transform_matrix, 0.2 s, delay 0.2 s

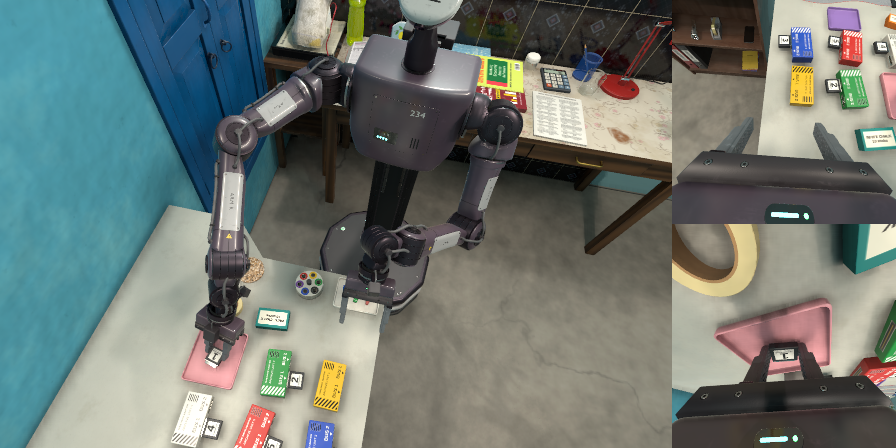R 735 -281 20, 49 -4 -87, 8 100 0, 39. L 575 51 138, 58 7 -81, 10 -99 -1, 86. Camera 875 63 1004, -52 -16 -84, -33 94 3
right matrix: -0.866 0.084 0.493 0.735 0.073 0.996 -0.041 -0.281 -0.495 0.000 -0.869 0.020; gripper: 0.039
left matrix: 0.810 0.103 0.577 0.575 0.079 -0.995 0.067 0.051 0.581 -0.009 -0.814 0.138; gripper: 0.086

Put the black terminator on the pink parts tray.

right matrix: -0.866 0.084 0.494 0.734 0.073 0.996 -0.042 -0.281 -0.495 0.000 -0.869 0.022; gripper: 0.052
